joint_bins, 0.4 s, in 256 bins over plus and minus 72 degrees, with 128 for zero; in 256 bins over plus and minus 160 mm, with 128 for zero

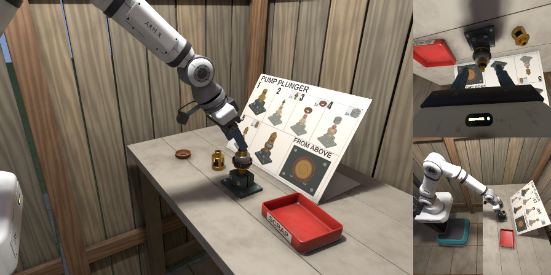R joints 4 31 102 -1 17 1, 705 -50 154, 50 -4 -87, 9 100 0, 63. Torso joints 502. Camera 304 -634 463, 43 81 -39, 88 -47 -1

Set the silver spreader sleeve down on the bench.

128 132 126 129 127 127 125 128
